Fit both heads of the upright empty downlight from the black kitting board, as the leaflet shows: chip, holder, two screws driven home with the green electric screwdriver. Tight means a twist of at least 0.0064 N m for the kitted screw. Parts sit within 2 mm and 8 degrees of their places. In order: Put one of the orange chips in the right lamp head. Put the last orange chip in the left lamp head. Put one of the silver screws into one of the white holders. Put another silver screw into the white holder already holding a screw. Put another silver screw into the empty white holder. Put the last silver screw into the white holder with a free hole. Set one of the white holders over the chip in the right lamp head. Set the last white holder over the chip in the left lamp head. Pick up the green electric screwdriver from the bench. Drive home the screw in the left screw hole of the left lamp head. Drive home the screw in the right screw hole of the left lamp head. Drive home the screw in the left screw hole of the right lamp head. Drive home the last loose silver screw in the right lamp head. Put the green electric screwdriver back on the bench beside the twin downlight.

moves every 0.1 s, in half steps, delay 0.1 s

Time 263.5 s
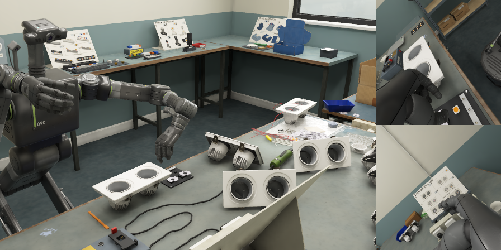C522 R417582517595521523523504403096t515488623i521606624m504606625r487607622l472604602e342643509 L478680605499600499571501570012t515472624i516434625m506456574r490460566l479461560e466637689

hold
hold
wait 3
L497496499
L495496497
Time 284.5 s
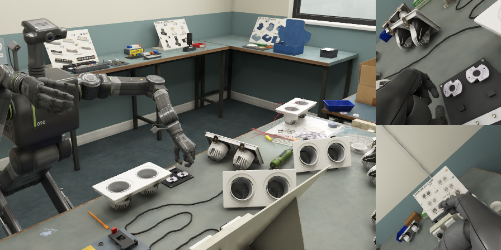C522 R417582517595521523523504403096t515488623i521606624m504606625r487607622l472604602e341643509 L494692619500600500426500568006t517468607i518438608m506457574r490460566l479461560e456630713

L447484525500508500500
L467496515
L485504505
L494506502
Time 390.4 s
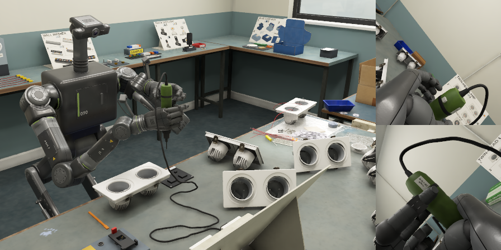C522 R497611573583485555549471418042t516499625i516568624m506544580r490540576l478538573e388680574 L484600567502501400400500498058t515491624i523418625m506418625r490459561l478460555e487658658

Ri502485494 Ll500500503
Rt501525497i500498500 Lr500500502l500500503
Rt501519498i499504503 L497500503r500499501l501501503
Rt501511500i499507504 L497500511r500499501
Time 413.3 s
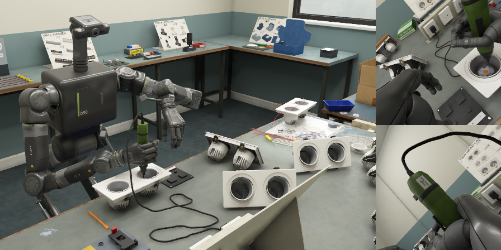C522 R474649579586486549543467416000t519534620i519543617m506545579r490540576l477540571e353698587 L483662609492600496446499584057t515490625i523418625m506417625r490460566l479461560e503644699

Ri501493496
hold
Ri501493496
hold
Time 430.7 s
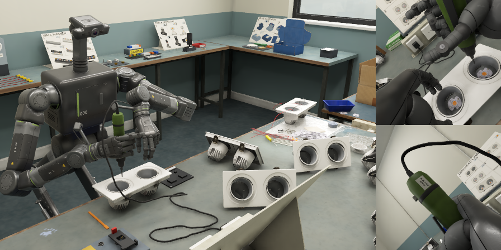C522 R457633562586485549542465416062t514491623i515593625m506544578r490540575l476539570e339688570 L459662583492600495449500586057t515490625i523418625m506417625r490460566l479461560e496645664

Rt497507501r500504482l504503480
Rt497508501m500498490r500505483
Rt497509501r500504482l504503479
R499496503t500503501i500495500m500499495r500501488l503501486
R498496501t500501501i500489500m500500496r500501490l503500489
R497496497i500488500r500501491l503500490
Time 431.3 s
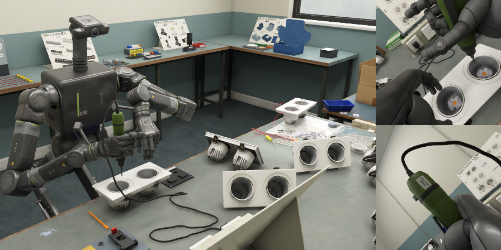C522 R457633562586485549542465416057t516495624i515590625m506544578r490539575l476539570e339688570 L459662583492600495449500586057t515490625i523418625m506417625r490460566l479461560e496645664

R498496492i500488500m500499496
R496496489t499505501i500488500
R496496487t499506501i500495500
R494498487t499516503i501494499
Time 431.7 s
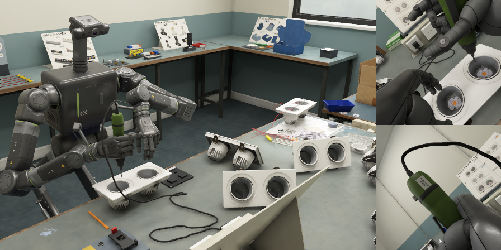C522 R457633560586485549542465416054t516491623i515576626m506544579r490539575l476539570e338687568 L459662583492600495449500586057t515490625i523418625m506417625r490460566l479461560e496645664

R496498487t499529502i502483496
R496498487t500543499i504470490
R496496487t499542496i503473489
R496498487t499533496i502486494
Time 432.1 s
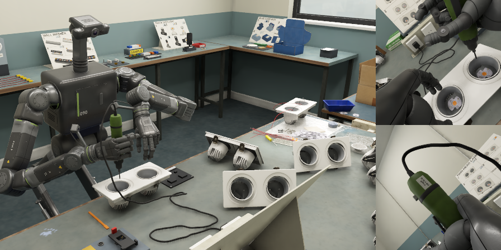C522 R456633557586485549542465416028t519508625i518557622m506545579r490540576l476540570e336684565 L459662583492600495449500586057t515490625i523418625m506417625r490460566l479461560e496645664

R496496487i500499500
R496496489t498517499i499505504
R496496489t498509501i498507504
R497496490t498501502i498511505
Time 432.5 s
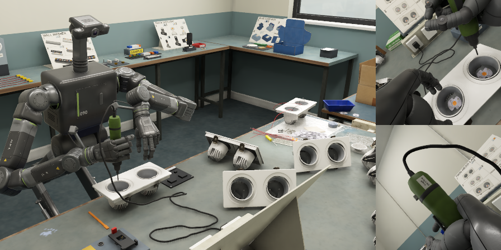C522 R455633553586485549542465416007t519523624i519546617m506545579r490540576l476540571e334682563 L459662583492600495449500586057t515490625i523418625m506417625r490460566l479461560e496645664

R498496494t497496502i498515505
R497496499t497494501i498516504
Rt496514499i498513504m501499497r500500492l502499491
R499496503t496521498m501499496l502499490
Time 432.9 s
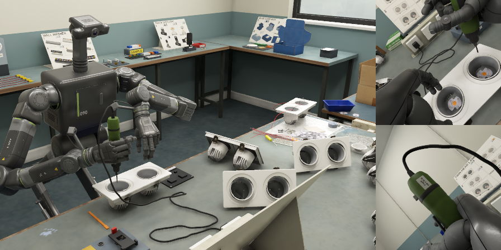C522 R454634551586485549542465416033t518507625i516564624m506545579r490540576l476540571e333680561 L459662583492600495449500586057t515490625i523418625m506417625r490460566l479461560e496645664

Rt496525497i499503501m501498494r500500490l502499488
Rt496523497r500501489l503500487
Rt496521498m500498493r500501488l503500486
Rt496519498r500501487l503500485
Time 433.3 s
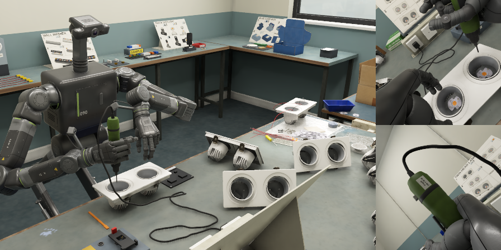C522 R454634551586485549542465416022t517519624i515568625m506545579r490540576l476540571e333680561 L459662583492600495449500586057t515490625i523418625m506417625r490460566l479461560e496645664

Rt496519498r500501486l503500484
Rt496519498m500498492r500501485l503501483
Rt496519498r500502484l503501482
Rt498506500i500497500m500498493r500501487l503500485
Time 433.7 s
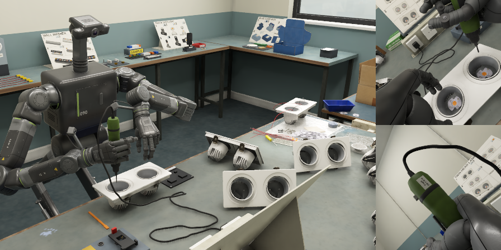C522 R454634551586485549542465416020t516522624i515568625m506545579r490540576l476540570e333680561 L459662583492600495449500586057t515490625i523418625m506417625r490460566l479461560e496645664

Rt499501500i501491500m500498495r500500490l503500488
Rt499503500i500496500l503499489
Rt499517498i501491497
Rt500532492i503481491
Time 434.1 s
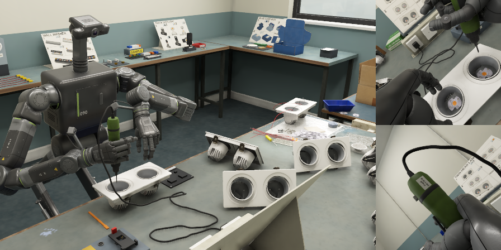C522 R454634551586485549542465416023t517516624i516562625m506545579r490540576l476540570e333680561 L459662583492600495449500586057t515490625i523418625m506417625r490460566l479461560e496645664

Rt502544485i505471484
Ri504478488m501499495
Rt500528490i501492496r500500490
Rt500526491i501495498
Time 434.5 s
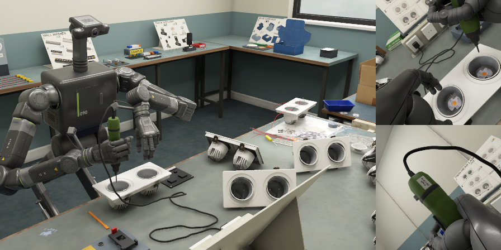C522 R454634551586485549542465416000t519533620i519542616m506545579r490540576l476540571e333680561 L459662583492600495449500586057t515490625i523418625m506417625r490460566l479461560e496645664

Ri501494497
Ri501493496
hold
hold
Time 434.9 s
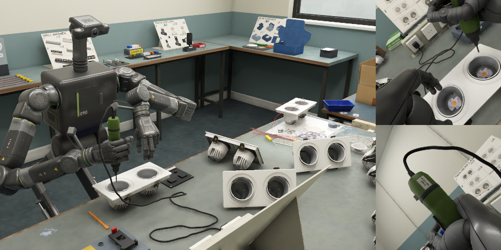C522 R454634551586485549542465416000t519534620i519544617m506545579r490540576l476540571e333680561 L459662583492600495449500586057t515490625i523418625m506417625r490460566l479461560e496645664

hold
hold
hold
hold
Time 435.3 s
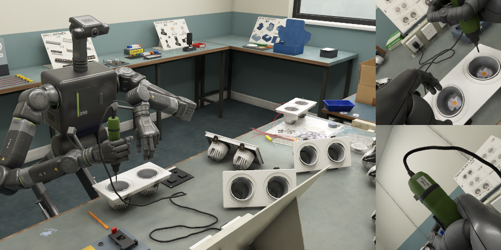C522 R454634551586485549542465416000t519534620i519544617m506545579r490540576l476540571e333680561 L459662583492600495449500586057t515490625i523418625m506417625r490460566l479461560e496645664

hold
hold
hold
hold
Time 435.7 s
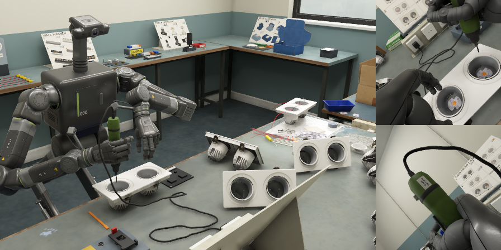C522 R454634551586485549542465416000t519534620i519544617m506545579r490540576l476540571e333680561 L459662583492600495449500586057t515490625i523418625m506417625r490460566l479461560e496645664

hold
hold
hold
hold
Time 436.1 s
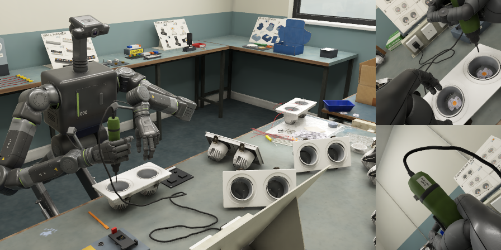C522 R454634551586485549542465416000t519534620i519544617m506545579r490540576l476540571e333680561 L459662583492600495449500586057t515490625i523418625m506417625r490460566l479461560e496645664

hold
hold
hold
hold
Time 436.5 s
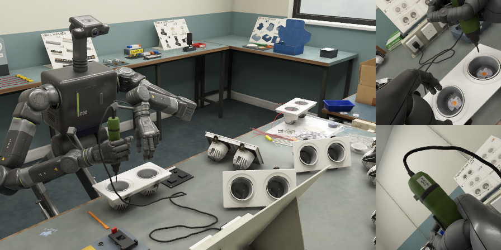C522 R454634551586485549542465416000t519534620i519544617m506545579r490540576l476540571e333680561 L459662583492600495449500586057t515490625i523418625m506417625r490460566l479461560e496645664

hold
R498502507
R493510511
R486522517
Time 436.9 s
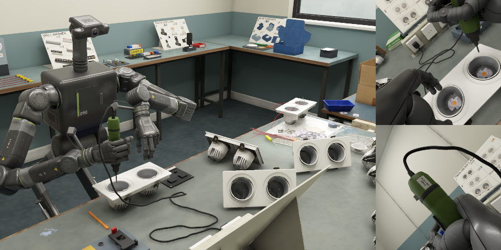C522 R454634552586485549542465416000t519534620i519544617m506545579r490540576l476540571e333680561 L459662583492600495449500586057t515490625i523418625m506417625r490460566l479461560e496645664

R483530520
R485542519t501526490
R490544514
R494542508
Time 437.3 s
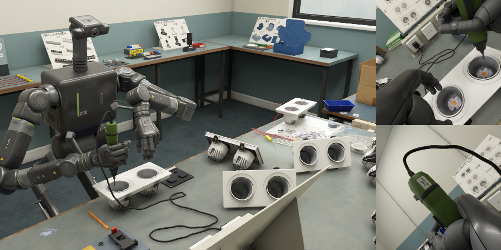C522 R452640555586485549542465416000t519534620i519544617m506545579r490540576l476540571e328682565 L459662583492600495449500586057t515490625i523418625m506417625r490460566l479461560e496645664

R499536504
R501522504
R501512504
R499502504
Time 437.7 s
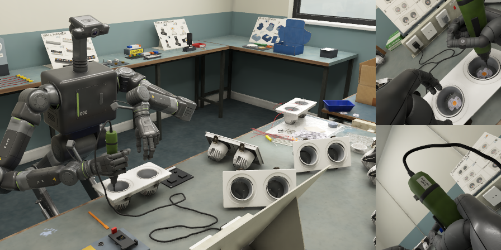C522 R451648555586485549542465416000t520534620i519544617m506545579r490540576l476540571e326682565 L459662583492600495449500586057t515490625i523418625m506417625r490460566l479461560e496645664

Ri501494496
hold
hold
hold
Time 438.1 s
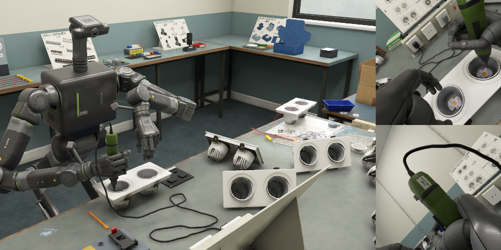C522 R451649555586485549542465416000t520534620i519544617m506545579r490540576l476540571e326682565 L459662583492600495449500586057t515490625i523418625m506417625r490460566l479461560e496645664

hold
hold
hold
hold
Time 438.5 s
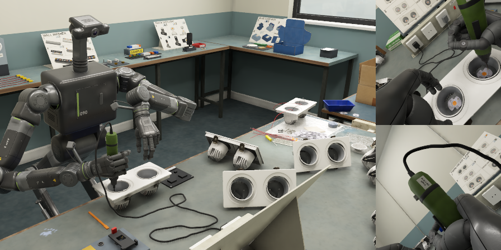C522 R451649555586485549542465416000t520535620i520544617m506545579r490540576l476540571e326681565 L459662583492600495449500586057t515490625i523418625m506417625r490460566l479461560e496645664

hold
hold
hold
hold
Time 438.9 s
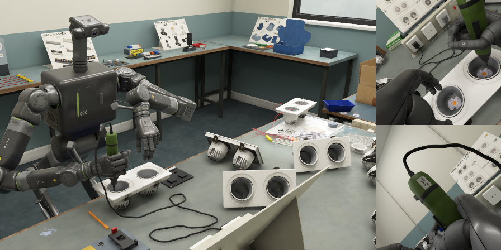C522 R451649555586485549542465416000t520535620i520544617m506545579r490540576l476540571e326681565 L459662583492600495449500586057t515490625i523418625m506417625r490460566l479461560e496645664

hold
R499498498
R499502496
R499504496
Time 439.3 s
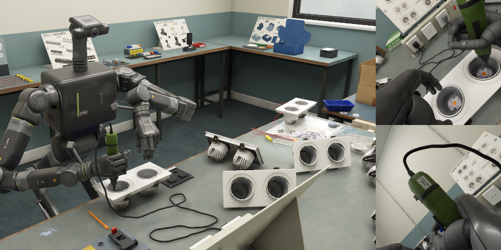C522 R451649555586485549542465416000t520535620i520544617m506545579r490540576l476540571e325681565 L459662583492600495449500586057t515490625i523418625m506417625r490460566l479461560e496645664

R500504500i501493497
R501502502
R501502504
hold
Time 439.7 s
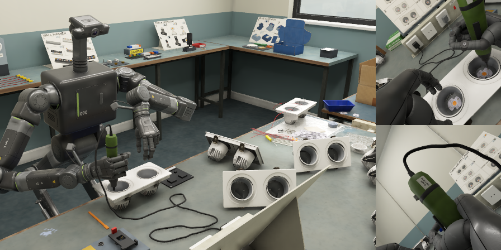C522 R451650554586485549542465416000t520534620i519544617m506545579r490540576l476540571e325681565 L459662583492600495449500586057t515490625i523418625m506417625r490460566l479461560e496645664

R499500504
hold
R501500504
hold
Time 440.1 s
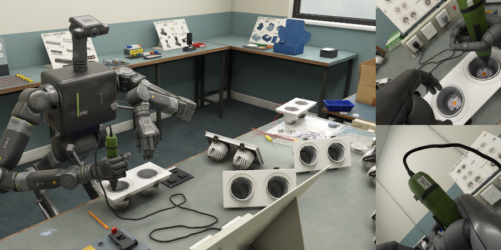C522 R451651554586485549542465416000t520534620i519544618m506545579r490540576l476540571e325681565 L459662583492600495449500586057t515490625i523418625m506417625r490460566l479461560e496645664

R501500502
hold
hold
hold
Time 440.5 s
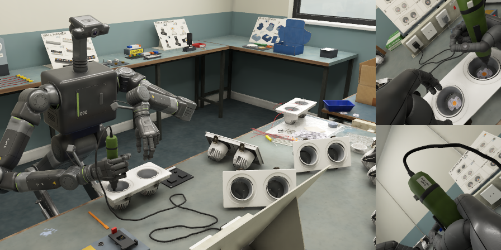C522 R451652554586485549542465416000t520534620i519544618m506545579r490540576l476540571e325681565 L459662583492600495449500586057t515490625i523418625m506417625r490460566l479461560e496645664

hold
hold
hold
hold
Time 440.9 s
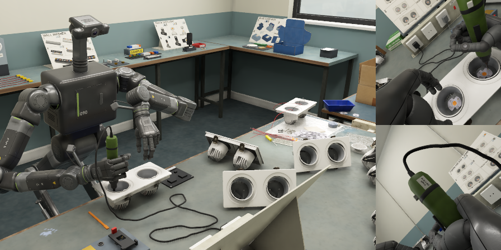C522 R451652554586485549542465416000t520534620i519544618m506545579r490540576l476540571e325681565 L459662583492600495449500586057t515490625i523418625m506417625r490460566l479461560e496645664

hold
hold
hold
hold
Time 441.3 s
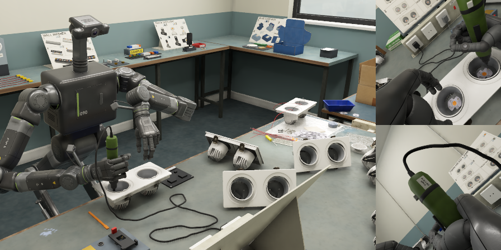C522 R451652554586485549542465416000t520534620i519544618m506545579r490540576l476540571e325681565 L459662583492600495449500586057t515490625i523418625m506417625r490460566l479461560e496645664

hold
hold
hold
hold
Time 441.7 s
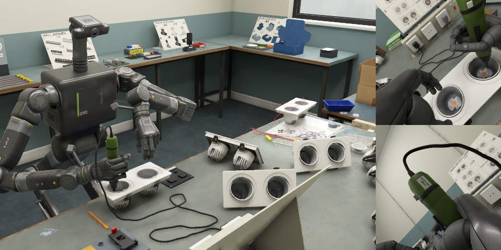C522 R451652554586485549542465416000t520534620i519544618m506545579r490540576l476540571e325681565 L459662583492600495449500586057t515490625i523418625m506417625r490460566l479461560e496645664

hold
hold
hold
hold
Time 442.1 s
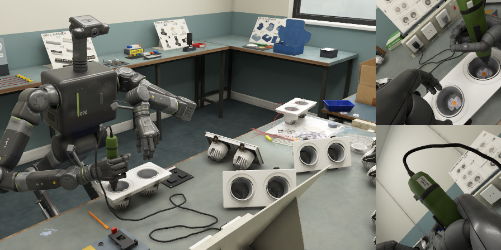C522 R451652554586486549542465416000t520534620i519544618m506545579r490540576l476540571e325681565 L459662583492600495449500586057t515490625i523418625m506417625r490460566l479461560e496645664

hold
hold
hold
hold
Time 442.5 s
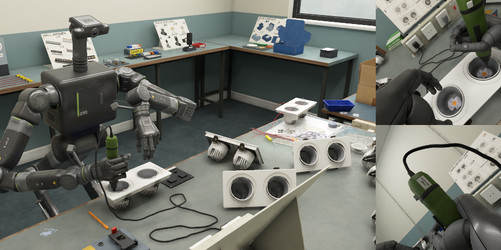C522 R451652554586486549542465416000t520534620i519544618m506545579r490540576l476540571e325681565 L459662583492600495449500586057t515490625i523418625m506417625r490460566l479461560e496645664

R501498504
hold
hold
hold
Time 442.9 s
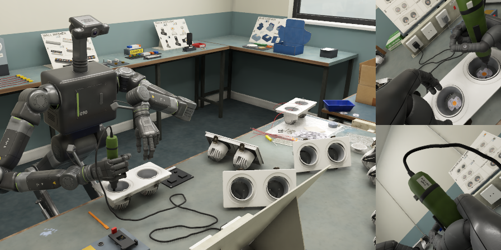C522 R451652554586486549542465416000t520534620i519544618m506545579r490540576l476540571e325681565 L459662583492600495449500586057t515490625i523418625m506417625r490460566l479461560e496645664

hold
Rt500525490
hold
hold
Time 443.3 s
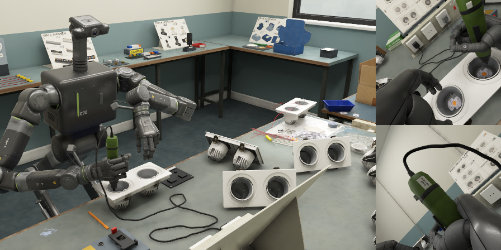C522 R451652554586486549542465416000t520534620i519544618m506545579r490540576l476540571e325681565 L459662583492600495449500586057t515490625i523418625m506417625r490460566l479461560e496645664

R499498503500500500500
hold
hold
hold
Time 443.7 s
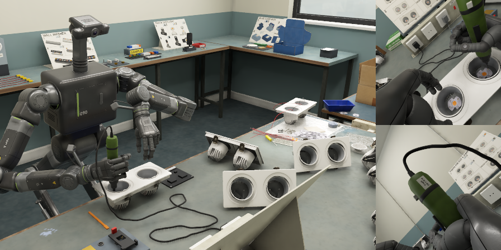C522 R451652554586486549542465416000t520535620i519544618m506545579r490540576l476540571e325681565 L459662583492600495449500586057t515490625i523418625m506417625r490460566l479461560e496645664

hold
hold
hold
hold
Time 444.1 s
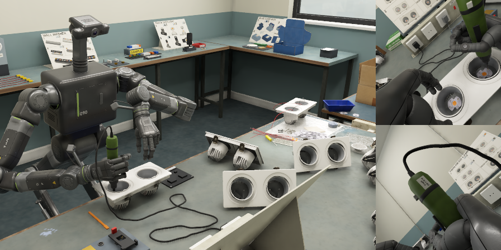C522 R451652554586486549542465416000t520535620i519544618m506545579r490540576l476540571e325680564 L459662583492600495449500586057t515490625i523418625m506417625r490460566l479461560e496645664

hold
hold
hold
R501494502t499520494i501494497m500499497r500501494l502500494
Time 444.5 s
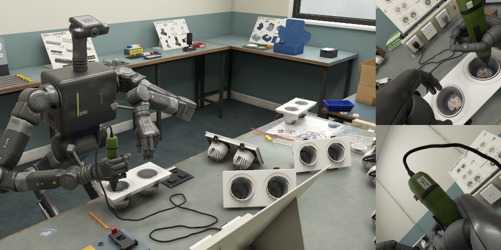C522 R451652554586486549542465416000t520535620i519544618m506545579r490540576l476540571e325680564 L459662583492600495449500586057t515490625i523418625m506417625r490460566l479461560e496645664

R501490502t500508498i501498499m500499498r500499497l501499498
R499480503t500499500i500501500m500499500r500499500l500499500
R499470504m500499499r500499499l500499499
R499464504t499501500i499503501
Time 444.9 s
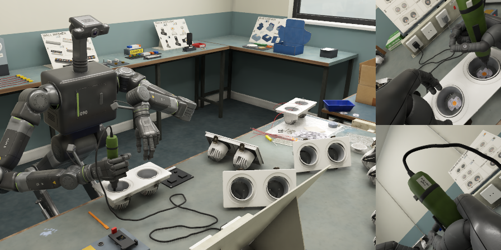C522 R451651554586486549542466416000t521531620i519544618m506545580r490540577l476540572e325681565 L459662583492600495449500586057t515490625i523418625m506417625r490460566l479461560e496645664

R499462504t499502500
R499460503t497499501i498511504m500499497r500499497l501499495
R499460503t495491503i498526506r500501493l503499492
R501460502t493484503i497533506m501499496r501500492l503500489
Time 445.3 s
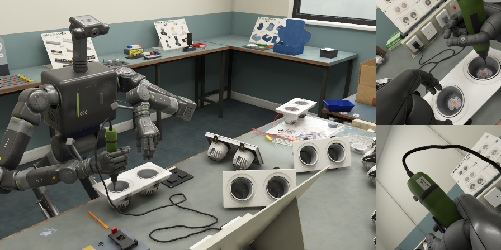C522 R451644554586485549542465416010t521524621i517552620m506545581r489540577l476540572e327681564 L459662583492600495449500586057t515490625i523418625m506417625r490460566l479461560e496645664

R501460504t492479502i499529504m501499495r501502490l504500487
R501460504t492477499i499522501m501499495r501501487l504500488
R499464503t493484499i500513500m500499494r501501486l504500487
R499468503t494492499m500498493l504501486
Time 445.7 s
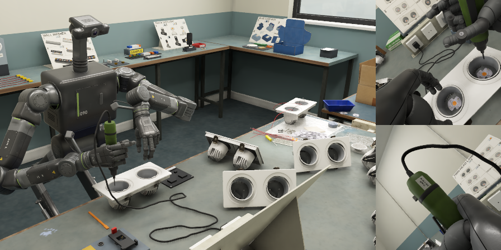C522 R451637554586485549542465416055t516496624i515588626m506545579r490540576l476540570e329681564 L459662583492600495449500586057t515490625i523418625m506417625r490460566l479461560e496645664

R499476503t494500500i500503500m500498493r500502485l505501485
Rt495504500m500498492r500502484l504502482
R499492504t496505501m500498491r500502483l504503482
Rt496506501r500503482l506502482
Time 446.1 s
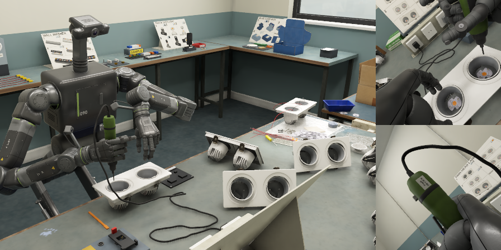C522 R451633554586485549542465416061t514493623i515593626m506544578r490540575l476539570e330681564 L459662583492600495449500586057t515490625i523418625m506417625r490460566l479461560e496645664

Rt497506501m501498490l505502480
Rt497508501r500503481l504503481
R501496502t500504501i500495500m500499494r500501488l503500487
Rt500502501i500490500m500500496r500501490l503500489
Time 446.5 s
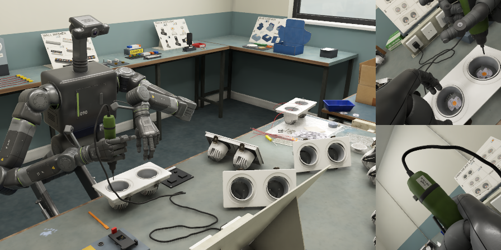C522 R451633554586485549542465416058t515495624i515592626m506544578r490539575l476539570e330682564 L459662583492600495449500586057t515490625i523418625m506417625r490460566l479461560e496645664

R503496501i500489500r500501491l503500490
Ri500489500m500499496
Ri500489500
Ri500488500
